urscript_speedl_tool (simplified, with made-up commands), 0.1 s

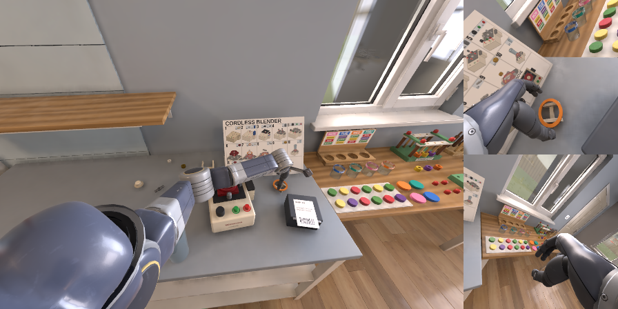R 497 318 142, 19 94 28, 53 -34 77, 26, tips 15 26 125, 24 68 126, 6 67 125, -10 40 66, -21 39 60. L 240 600 534, 0 100 0, -49 0 -87, 84, tips 15 3 124, 24 -96 125, 6 -97 126, -10 -40 66, -21 -39 60. Base. Head 30 39. Camera 656, 0 64 77, 100 0 0

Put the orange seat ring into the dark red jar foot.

right: speedl(in_tool([0.000, 0.000, 0.000, 0.00, 0.00, 0.00]), a=5)
right: rq_move(185)
right: set_thumb([0.000, 0.000, 0.000])
right: set_index([0.000, 0.000, 0.000])
right: set_middle([0.000, 0.000, 0.000])
right: set_ring([0.000, 0.000, 0.000])
right: set_little([0.000, 0.000, 0.000])
left: speedl(in_tool([-0.006, -0.001, 0.029, 0.00, 0.00, 0.00]), a=5)
left: rq_move(33)
left: set_thumb([-0.001, -0.021, 0.005])
left: set_index([0.001, 0.009, 0.006])
left: set_middle([0.000, 0.000, 0.000])
left: set_ring([0.000, 0.000, 0.000])
left: set_little([0.000, 0.000, 0.000])
set_base([0.000, 0.000, 0.00])
set_head([0.00, 0.00])
